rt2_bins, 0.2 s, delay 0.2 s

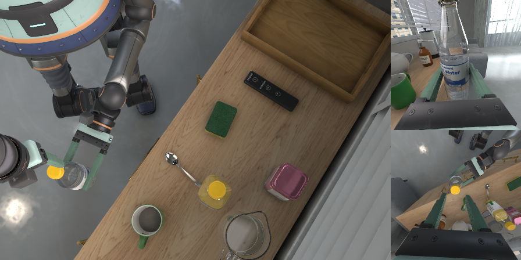R 490 3 328, -1 0 -100, -25 97 0, 47. L 494 -3 132, 82 -56 -10, -56 -83 0, 57. Camera 624 279 1039, -21 4 -98, 19 98 0

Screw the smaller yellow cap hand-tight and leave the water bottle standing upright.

0 127 127 118 128 128 128 105 128 128 128 128 128 128 89
